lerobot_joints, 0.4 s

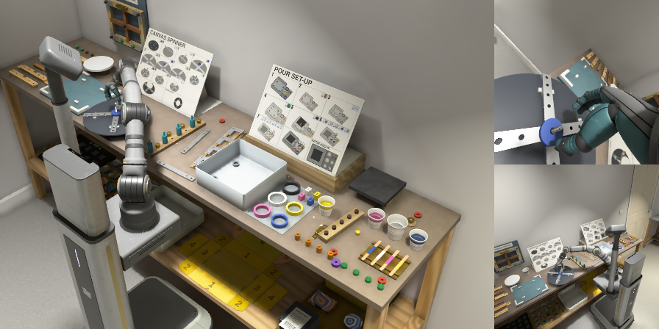R joints -39 37 22 55 10 59 -40, 361 487 970, 0 0 -100, 0 100 0, 54, tips 13 6 105, 20 73 106, 5 73 105. Torso joints 417. Base. Camera -857 -1345 2248, 59 52 -61, 66 -75 -1
{"j1.pos": -38.5, "j2.pos": 37.4, "j3.pos": 22.1, "j4.pos": 55.0, "j5.pos": 9.6, "j6.pos": 59.4, "j7.pos": -39.7, "grip.pos": 67, "thumb_x.pos": 12.6, "thumb_y.pos": 5.9, "thumb_z.pos": 104.6, "index_x.pos": 20.0, "index_y.pos": 72.9, "index_z.pos": 105.6, "middle_x.pos": 5.1, "middle_y.pos": 72.5, "middle_z.pos": 105.2, "t1.pos": 416.6, "forward.pos": 0.0, "left.pos": 0.0, "turn_left.pos": 0.0}

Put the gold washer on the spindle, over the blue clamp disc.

{"j1.pos": -39.0, "j2.pos": 37.8, "j3.pos": 21.9, "j4.pos": 52.5, "j5.pos": 9.2, "j6.pos": 61.4, "j7.pos": -39.0, "grip.pos": 67, "thumb_x.pos": 12.7, "thumb_y.pos": 6.0, "thumb_z.pos": 104.6, "index_x.pos": 19.7, "index_y.pos": 73.5, "index_z.pos": 105.6, "middle_x.pos": 5.1, "middle_y.pos": 72.9, "middle_z.pos": 105.2, "t1.pos": 416.6, "forward.pos": 0.0, "left.pos": 0.0, "turn_left.pos": 0.0}
